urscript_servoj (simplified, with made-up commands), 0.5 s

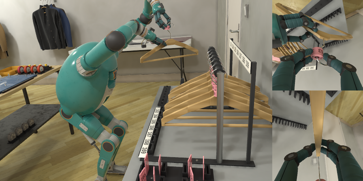R joints 144 65 -71 124 76 -63 -25, 500 38 307, 62 54 -57, -64 77 3, 6, tips 0 -11 145, 12 12 146, -12 12 147. L joints 156 64 -69 90 -71 91 126, 521 61 415, 43 -32 -84, 54 84 -5, 24, tips 0 21 145, 12 -20 146, -12 -20 146. Torso joints 304. Base. Camera 752 -1447 547, -28 90 -33, 96 26 -10
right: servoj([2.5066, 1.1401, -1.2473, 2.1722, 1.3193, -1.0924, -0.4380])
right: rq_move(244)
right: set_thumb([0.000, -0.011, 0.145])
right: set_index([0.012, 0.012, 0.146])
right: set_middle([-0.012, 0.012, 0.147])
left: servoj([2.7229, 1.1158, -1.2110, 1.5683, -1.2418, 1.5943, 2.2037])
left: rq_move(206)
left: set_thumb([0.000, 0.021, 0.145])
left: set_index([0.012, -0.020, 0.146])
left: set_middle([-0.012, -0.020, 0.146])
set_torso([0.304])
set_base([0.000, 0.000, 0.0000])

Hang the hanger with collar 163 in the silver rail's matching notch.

right: servoj([2.5059, 1.1394, -1.2475, 2.1731, 1.3164, -1.0917, -0.4358])
right: rq_move(255)
right: set_thumb([0.000, 0.014, 0.131])
right: set_index([0.012, -0.008, 0.136])
right: set_middle([-0.012, -0.011, 0.136])
left: servoj([2.6918, 1.1082, -1.1743, 1.8818, -1.6135, 1.6437, 2.1552])
left: rq_move(236)
left: set_thumb([0.000, 0.006, 0.140])
left: set_index([0.012, -0.009, 0.143])
left: set_middle([-0.012, -0.008, 0.142])
set_base([0.000, 0.000, -0.0003])
